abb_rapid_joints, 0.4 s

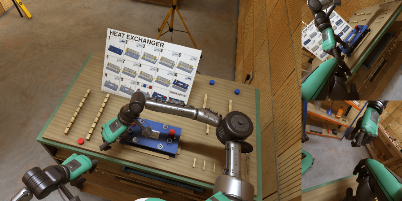R joints 101 50 -85 102 116 -68 -43, 473 -86 103, 1 -1 -100, -1 100 -1, 22, tips 17 21 107, 16 73 108, 6 43 74, -10 40 66, -21 39 59. L joints 111 57 -91 127 96 -56 6, 406 51 121, 0 0 -100, -43 90 0, 10, tips 18 -29 106, 17 -66 108, 6 -44 74, -10 -40 66, -21 -39 59. Torso joints 219. Base. Camera 99 9 907, 50 -32 -81, -50 -87 4
T_ROB_R: MoveAbsJ [100.6,50.3,-85.1,102.1,116.0,-67.5,-42.6], vmax, fine, tool0;
T_ROB_R: g_MoveTo 22.5;
T_ROB_R: Set_thumb [16.8,20.7,106.6];
T_ROB_R: Set_index [16.5,73.2,107.6];
T_ROB_R: Set_middle [5.8,43.1,73.8];
T_ROB_R: Set_ring [-9.6,40.2,66.0];
T_ROB_R: Set_little [-21.4,39.3,59.4];
T_ROB_L: MoveAbsJ [110.6,56.9,-91.0,126.7,96.3,-56.3,6.4], vmax, fine, tool0;
T_ROB_L: g_MoveTo 10.3;
T_ROB_L: Set_thumb [18.0,-29.3,106.5];
T_ROB_L: Set_index [17.4,-65.6,108.1];
T_ROB_L: Set_middle [6.3,-43.6,74.0];
T_ROB_L: Set_ring [-9.7,-40.0,66.1];
T_ROB_L: Set_little [-21.4,-39.3,59.4];
Set_torso [218.8];
Set_base [0.0,0.0,0.0];

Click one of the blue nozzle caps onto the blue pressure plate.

T_ROB_R: MoveAbsJ [101.7,50.7,-84.0,102.4,116.7,-69.0,-41.6], vmax, fine, tool0;
T_ROB_R: g_MoveTo 22.3;
T_ROB_R: Set_thumb [17.0,20.8,107.0];
T_ROB_R: Set_index [16.9,73.2,108.3];
T_ROB_R: Set_middle [5.7,43.1,73.9];
T_ROB_R: Set_ring [-9.6,40.2,66.1];
T_ROB_R: Set_little [-21.2,39.3,59.5];
T_ROB_L: g_MoveTo 10.0;
T_ROB_L: Set_thumb [18.1,-28.8,106.4];
T_ROB_L: Set_index [17.2,-65.5,108.7];
T_ROB_L: Set_middle [6.3,-43.9,73.9];
T_ROB_L: Set_ring [-9.7,-40.6,65.7];
T_ROB_L: Set_little [-21.1,-39.1,59.5];
Set_base [0.1,0.1,0.0];
